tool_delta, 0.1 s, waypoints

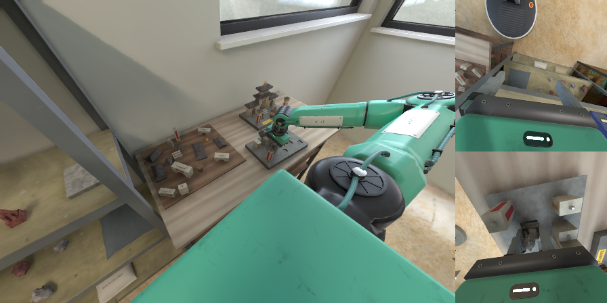R 234 577 540, 1 100 8, -55 -6 83, 33. L -383 257 -65, 0 100 0, -75 0 -66, 110. Base. Head -41 48. Camera 1479, 0 75 67, 100 0 0

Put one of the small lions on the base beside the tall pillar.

R503497507500500500467 L500501500500500500500 B500500500 E501500
